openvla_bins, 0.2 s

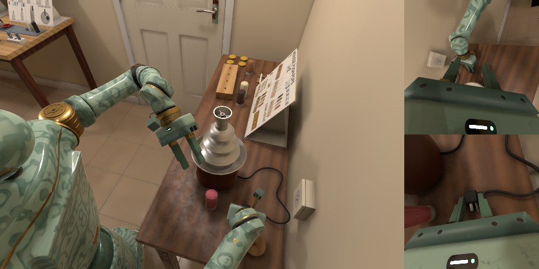R 154 268 789, 17 14 98, 95 23 -20, 29. L -26 74 607, 45 89 5, -73 33 60, 50. Base. Camera 792, 0 -67 -74

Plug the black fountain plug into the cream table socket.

128 128 128 128 128 128 48 128 128 128 128 128 128 115 128 128 128
